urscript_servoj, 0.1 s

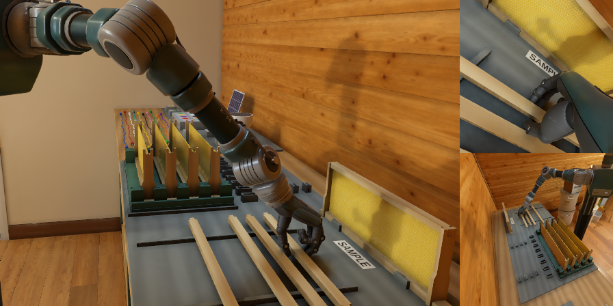R joints 87 118 -136 79 65 -7 45, 128 -723 893, 0 0 -100, 61 -79 0, 27, tips 15 26 124, 24 68 125, 6 68 125, -10 41 66, -21 39 59. Torso joints 830. Base. Camera -715 -898 1323, 90 36 -25, 38 -93 3
servoj([1.5154, 2.0532, -2.3790, 1.3796, 1.1321, -0.1243, 0.7798])
rq_move(182)
set_thumb([0.015, 0.026, 0.124])
set_index([0.024, 0.068, 0.125])
set_middle([0.006, 0.068, 0.125])
set_ring([-0.010, 0.041, 0.066])
set_little([-0.021, 0.039, 0.059])
set_torso([0.830])
set_base([0.000, 0.000, 0.0000])

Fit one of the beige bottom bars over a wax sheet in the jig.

rq_move(207)
set_thumb([0.015, 0.030, 0.124])
set_index([0.024, 0.064, 0.125])
set_middle([0.006, 0.063, 0.125])
set_little([-0.021, 0.039, 0.060])
set_base([0.000, 0.000, -0.0001])
